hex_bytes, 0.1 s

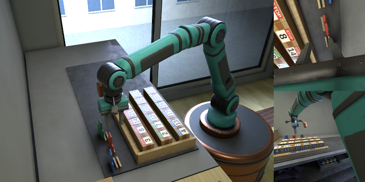R -88 722 827, 0 100 0, -93 0 -37, 46. Camera 852, 0 56 83, 100 0 0

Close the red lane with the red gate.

84084C7FB8008008009C0
